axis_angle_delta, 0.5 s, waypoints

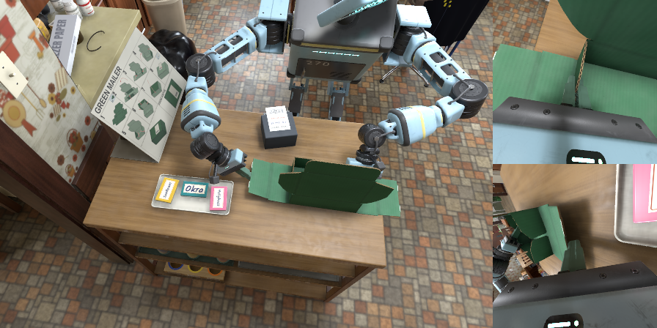R 626 -251 893, 4 70 -71, 8 -71 -70, 0. L 640 119 885, 66 -2 -75, 1 -100 4, 2. Base. Camera 1161 -164 1879, -51 -9 -86, -16 99 -2

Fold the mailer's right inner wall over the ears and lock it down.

right position: 0.0 5.1 6.4; rotation: -0.99 -0.05 -0.10 8.7; gripper: 3.0
left position: -0.1 -0.2 -1.1; rotation: 0.98 -0.18 0.03 3.5; gripper: 0.0
base: 0.0 0.0 0.0
